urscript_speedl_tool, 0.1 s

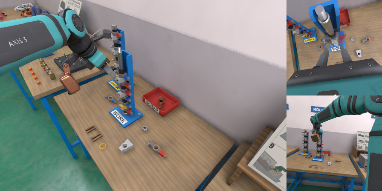R -135 347 548, 38 87 32, 65 0 -76, 38. Base. Camera 633, 0 65 76, 100 0 0

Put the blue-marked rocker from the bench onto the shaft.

speedl(in_tool([-0.145, -0.140, 0.084, 0.00, 0.00, 0.00]), a=5)
rq_move(151)
set_base([0.000, 0.000, 0.00])
